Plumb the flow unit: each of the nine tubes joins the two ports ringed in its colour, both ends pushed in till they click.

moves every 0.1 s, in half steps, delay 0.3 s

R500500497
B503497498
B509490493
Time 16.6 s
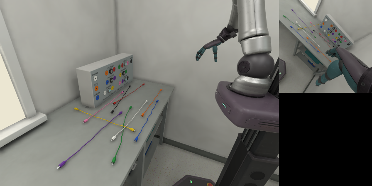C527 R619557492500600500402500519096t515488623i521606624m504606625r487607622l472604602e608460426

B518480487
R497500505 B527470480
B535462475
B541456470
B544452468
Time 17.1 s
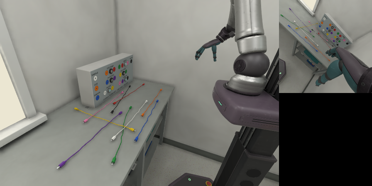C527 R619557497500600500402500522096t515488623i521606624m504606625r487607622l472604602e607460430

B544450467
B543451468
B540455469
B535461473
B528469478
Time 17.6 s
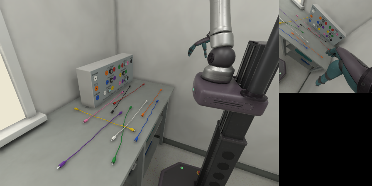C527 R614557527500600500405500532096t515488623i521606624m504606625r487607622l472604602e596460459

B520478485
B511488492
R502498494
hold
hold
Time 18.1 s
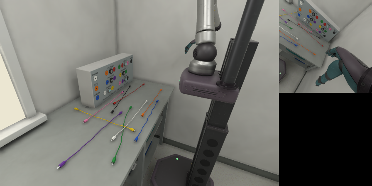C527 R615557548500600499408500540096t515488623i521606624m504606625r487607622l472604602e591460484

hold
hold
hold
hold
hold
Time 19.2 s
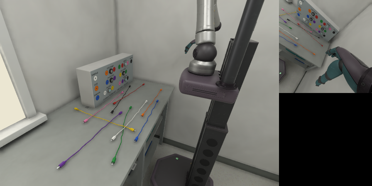C527 R615558548500600500408500540096t515488623i521606624m504606625r487607622l472604602e590460485

R500560500e502556504
R500556497e502554501
R500552497e500552500
R500542497e499550494
R500526500e499538492
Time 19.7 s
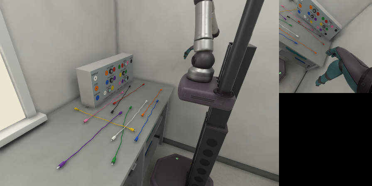C527 R615570548500600499408500540096t515488623i521606624m504606625r487607622l472604602e590470486

hold
hold
R500500497
hold
hold
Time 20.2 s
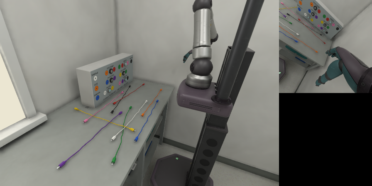C527 R615576548500600500408500540096t515488623i521606624m504606625r487607622l472604602e590480485

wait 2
Ri498500500m500487500r500495501
Ri496500500m500461491r500472499l501485506
Ri495500500m501444468r501440477l505454502
Rm502454454r502442452l507437477
Ri498500500m502477460r505467448l506453454
Rm501494479r503492468l504482457
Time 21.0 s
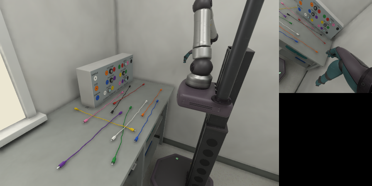C527 R615576548500600500408500540095t515488623i519606624m504590624r487597623l472601604e590480485

Rr500499492l500499479
Rr500500497l501500495
R489502494t500509501i500491501l501500498
R466510485497498500500t500512501i500489501
R439520472496498502500t500513501i500487500r500500499
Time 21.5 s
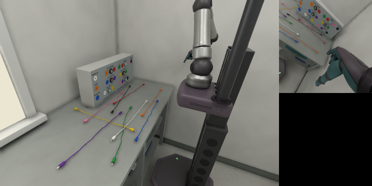C527 R615577548500600500408500540072t515488623i516605624m506544575r491540569l478539562e590480485

R410528460493496502500t500510497i499487491
R393532452492496504500t500511490i500486484
R384534451490494503500t501513483i501488484
R384534451492494504500t501510486i502490491
R384536451489494504500t501511491i502490497
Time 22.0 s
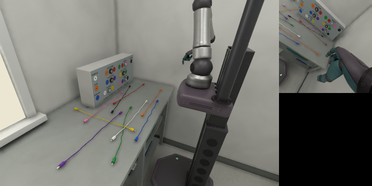C527 R607579544499600498408500539049t515502624i515588623m506544575r490540567l479539560e588478482

R386536449491496506500t500511497i500495500
R383536450489496504500i500495500
R383534450492496504500t500502499i500496500
R384534451492496504500
R386534449492496504500t500499500
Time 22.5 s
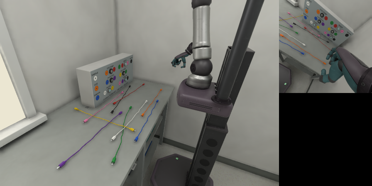C527 R582587534497599490406500535022t517521607i517571608m506544575r490540567l479539560e584476475

R386536449490494503500t500503500
R384536451490494503500t501504500
R384536451490494503500t501504499i501495498m500500499r500500499l500501499
R384534451492496504500t500501500i500499500e457512510
R386534449491496506500t500504499i501496499l500500499
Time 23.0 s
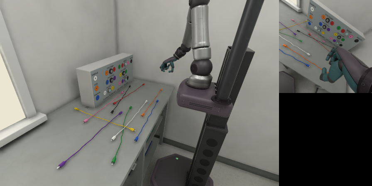C527 R558594523495599484405500532016t517524606i517567608m506543575r490540567l479539560e580475472

R386534449491496506500t500500501i500502501m500500501l500500501
R387536450492496504500
R386536452490496503500
R384534451490496503500t500499500
R384534451490494503500
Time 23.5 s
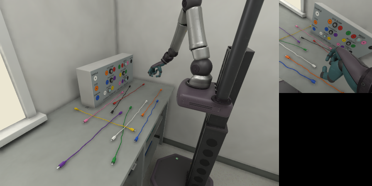C527 R533602513493597477404500528010t517529606i518564607m506543574r490540566l479539559e571478475

R386534449492494504500
R387534450492496504500
R386534449491496506500
R387534450490496503500
R387536450490496503500
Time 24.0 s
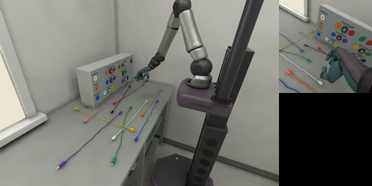C527 R508610502493595470403501525013t517528606i518566608m506543575r490540566l479539560e559484479

R387538450490496503500
R391544448492496504500
R396552445492496504500
R408564443493496502500e428570503
R422578441493498502500e426576502
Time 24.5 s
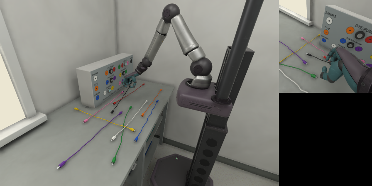C527 R484617492493593463402501522013t517528606i518566608m506543575r490540566l479539560e546492481

R437590440496498502500
R455594444
R473588452
R488570463499500502500
R496542479
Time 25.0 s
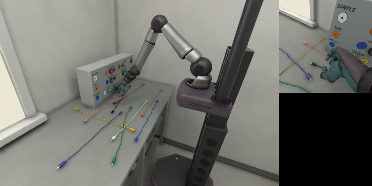C527 R464632480493590457402501519013t517528606i518566608m506543575r490540566l479539560e531507482

hold
R501502498
hold
hold
hold
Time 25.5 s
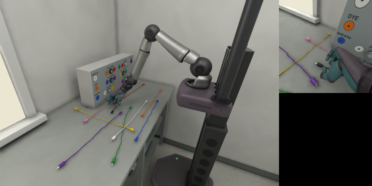C527 R460645472492590457402500518013t517528606i518566608m506543575r490540566l479539560e523518482

hold
R504496501
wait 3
R501518496
R499536492500502500500
R497554488500504500500
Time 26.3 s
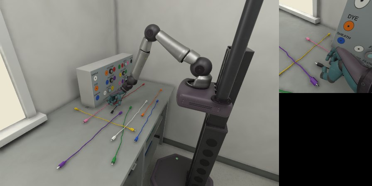C527 R460645472492590457402500518013t517528606i518566608m506543575r490540566l479539560e523518482

R495558484
R496554482
R499544482
R500528487
hold
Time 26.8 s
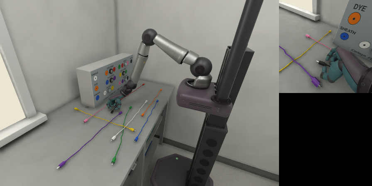C527 R459653470491590457402500520013t517528606i518566608m506543575r490540566l479539560e520524482

hold
Ri499501500
hold
Ri499501501
Rt499504501i500496501
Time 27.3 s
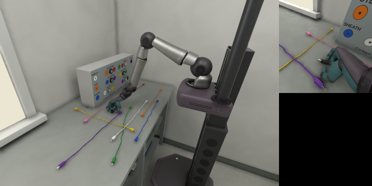C527 R459657469491590457402500520012t518528606i518566607m506543575r490540566l479539560e517529480

hold
Rt500504501i501496501
Rt500503500i501495500
hold
R504506498500500500500t499499500i499500500
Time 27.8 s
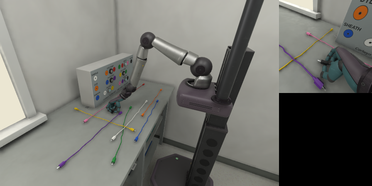C527 R459657468491590457402500520008t518530606i518563608m506543575r490540566l479539560e517529480

Rt500509496i501490495m500500498r500500499l500500498
R506506499t502521489i504480488m500500497r500500497
R506506499t503528483i506475482m500500497l501500497
Rt503527483i506476483m500500497r500500497
Rm500500497r500500497l501501497
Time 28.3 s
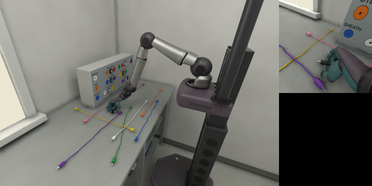C527 R459658468491590457402500520004t518533605i518559606m506543573r490540565l479539559e517529480

Rm500500497
Rm500500497r500500497l500500498
Rm500500497r500500497l500500498
hold
Ri506475482m500500497r499501498l500501498
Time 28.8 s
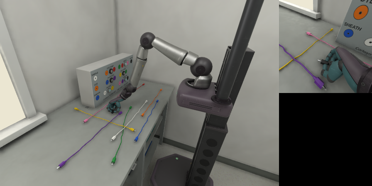C527 R459658468491590457402499520001t519535605i519558606m506543568r491540561l479540555e517529480

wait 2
Rt503525482m500501499r500501499l500501498
hold
R503498500498500499500
R503474500493500500500m500501499r500502499
R504442501486502502500
R504394505476504505500t502524484i505476483
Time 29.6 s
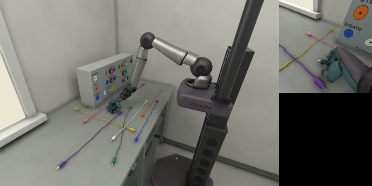C527 R459658468491590457402499520001t519535605i519558606m506544563r490541557l478542551e517529480

R506358509470510503500t502520488i505479487m500501499r499501499l500501499
R505336516470518500500t501516491i503483490m500501498r499501498
R507328520474528495500t501514492i503485491
R508326526476536492500t502517489i504482489m500499500r500500499
R508326529479540492500t503520487i504480487r500500501l500499501
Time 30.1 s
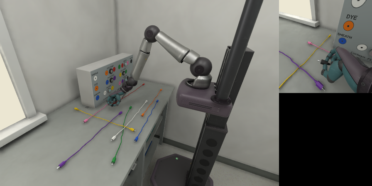C527 R459640469487583446403501524002t518535605i518559607m506546562r490543555l478542550e523519484

R508326533479544494500t503523484i505478485
R506326532481544496500t504525482i506476482m500500501
R508326533481544498500t504526481i506475481
R507326530481544498500t503524483i505477483l501500500
R508326533482546501500t502522486i505479486
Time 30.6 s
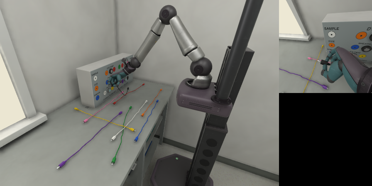C527 R459603474475575438413510548002t518535606i518558607m506545562r490544555l477542550e543493479

R507326530482546504500t502518489i504482489m500501499r500501499l500501499
R508326533485546506500t501514492i503486492m500501498r500501498
R508326533486546509500i503485491m500500499r500500499
R510328540486550509500t501512493i502488493l501499500
R516344555487554508500m500499501r500500501l501499501
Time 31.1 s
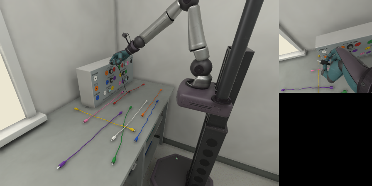C527 R460567481455567441433518572002t518535606i518558607m506546562r490544555l477543550e565477463

R530394587488558503500m500500501r500500501
R540458617490558497500t502515491i503485492
R546532632490550493500t502518489i504483490m500500501
R546584629491538488500t502514492i503487493
R547616620491530486500t501512493i502488494
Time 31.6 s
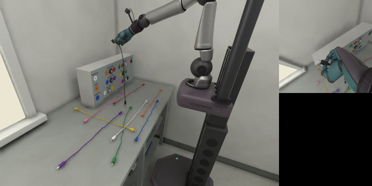C527 R462536493432560457462522590003t518534606i518558607m506545562r490544555l478542550e581471450

R548624619491526486500
R550626617492524487500
R550624617491524488500
R548622619491524488500
R550618620491524488500
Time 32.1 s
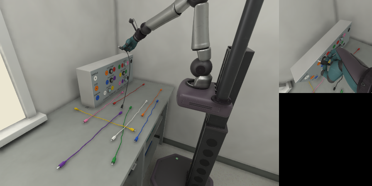C527 R471554520428563471489531595003t518534606i518558607m506545563r490544556l478542550e573473455

R550616623494522488500
R550614623494522488500t502516491i503486492
R550614623493522490500t501513493i502488494
R550616623493524490500t502516491i503486492
R550614623493524490500t502518489i503483490
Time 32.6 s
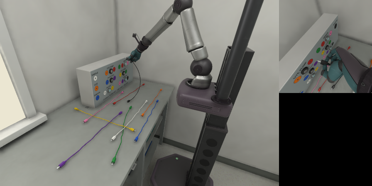C527 R481580546430568479508536593003t518534606i518558607m506545563r490544556l478542550e560481472

R550614623493524490500t503521486i505481487
R549614622494522491500t503524484i505479485
R547616620494522491500t504526482i505477483
R536618615494520491500t504527481i506476482
R520620603496520492500t504526481
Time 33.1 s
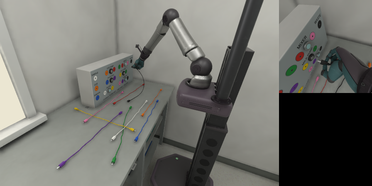C527 R491604573432572486526540588002t518534606i519558607m506545563r490544556l478542550e550496492

R489622574496514495500
R462618544498510496500
R448598516
R450572500
R466538495
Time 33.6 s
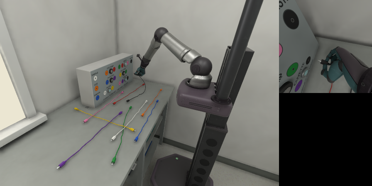C527 R496630595435576492539542582002t519535605i518558607m506545563r490544556l478542550e541522507

R484516495t503524483i506477483
Rt502520487i504480487m500501499r500500499l500500499
Rt502516490i504483490m500501498r500501498l500501499
Rt501512493i503487493
Rt501511494i503488494r499500500
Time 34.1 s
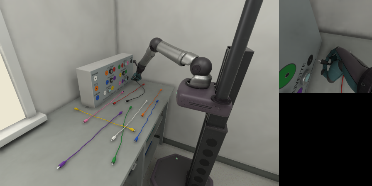C527 R488643596436576493541542581002t519535605i518558607m506545563r490544556l478542550e534539509

Rm500499501r500500501l501499501
hold
R501496496
hold
Rt504513492i494489493m500500501r500499500
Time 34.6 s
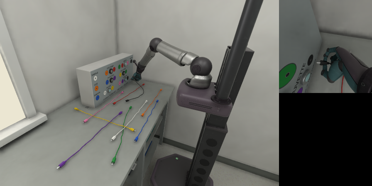C527 R488643596436576493541542581002t517534606i526557607m506545561r490544555l478542550e534539508

hold
hold
Rt504512493
hold
hold
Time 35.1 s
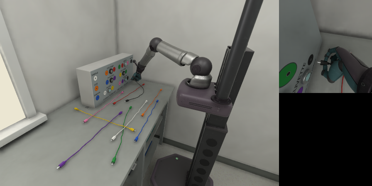C527 R488642595436576493541542581002t518535606i522558607m506545563r490543556l478542550e534538508

hold
R493498502
R486498505500500497500
R480498507498498496500
R478498509498498496500
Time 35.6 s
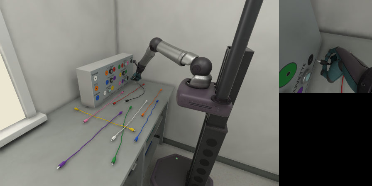C527 R488642596436576493541542581003t519534606i521558607m506545563r490543556l478542550e534538508

R481498508
R482498507
R486498505
R489498502
R490498500t503513493i500488494
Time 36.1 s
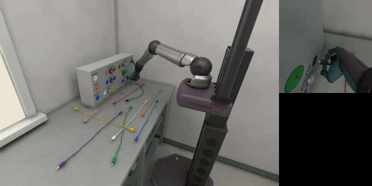C527 R484642597437578491541542581003t519534606i521558607m506545563r490543556l478542550e532543508

R493498500
R492492501500500500500
R490486500t503516491i498485490
R488480499t504519488i498482487
R487476498t505522486i500480486
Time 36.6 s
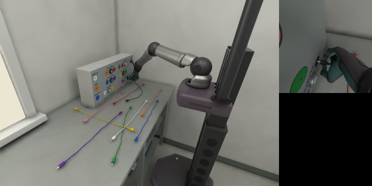C527 R482643598438578491541542581003t520534606i524558607m506545563r490543556l478542550e531546507

R486476502t506524484i504479486
R484476505t506526481i506477484
R480476507t506527480i506476483
R475476506
R472480507t503528479i507473479
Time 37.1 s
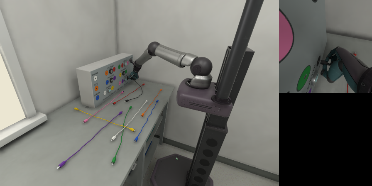C527 R481641598438578491541542581002t519534606i518558607m506545563r490543556l478542550e531545507

R464482508
R458486506
R454488501
R455486496
R461484496t508525483
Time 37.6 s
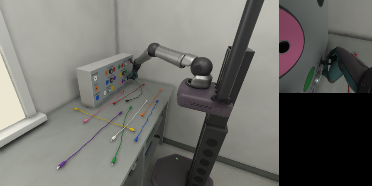C527 R479640599439578491542542580001t515536605i518560608m506545563r490543556l478542550e530547507

R468480493
R471480496
R484488501504498505500e497502498
R497498508507500508500
R498500509
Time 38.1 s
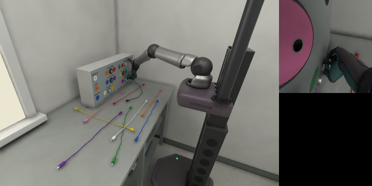C527 R477640599438578491542543580000t513540603i518563608m506545563r490543556l478542550e530549506

R497500508
hold
hold
hold
R496498499i507471479
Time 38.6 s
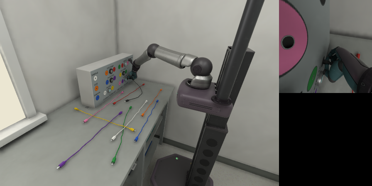C527 R477640599436576493541542581000t514539604i518562608m506545562r490543556l478542550e529548506

R498498496t506517490i505477485m500500502r500499502l500499501
R500498497t505503500i502492495m500498507r500498506l501499503
R502494497t503491503i499504499m500499510r500499506l501498507
R516478499t503489504i499506500r500498508l501499505
R534458498502498501500t503489503i499506499m500500507r500499507l500499503
R561430486511494496500t501495500i500504500m500500504r500499505l500500502
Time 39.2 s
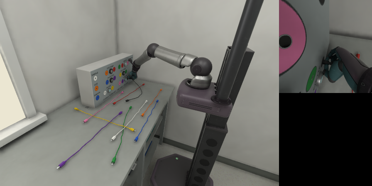C527 R477640599436577493541542581000t514537604i518561608m506544565r490542558l478541552e529547506

R580412467523486490500t500499499i500501500
R580416433538476483500t499501499r499500500l500500502
R573438402548466476500i500499500r500500499
R559460382554460475500i500499500m500500499
R546474372555456476500e614396518
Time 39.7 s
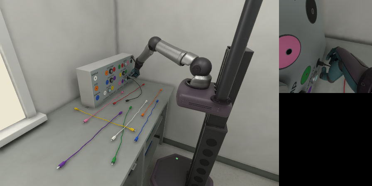C527 R485631598437578495539537584015t518526607i517568607m506544575r490540567l479540558e532533504

R529480364553450482500e608430526
R514486355550444490500e580456520
R501494346539436494500
R494504338528434496500
R488512336511432496500
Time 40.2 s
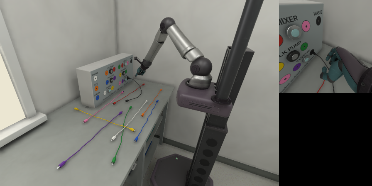C527 R498622576450586510516497599014t517527607i517567608m506544574r490540566l478539559e550506503

R485522336495432494500
R478540346481436488500
R473562360473444482500
R464590381473458480500
R458606406478472483500
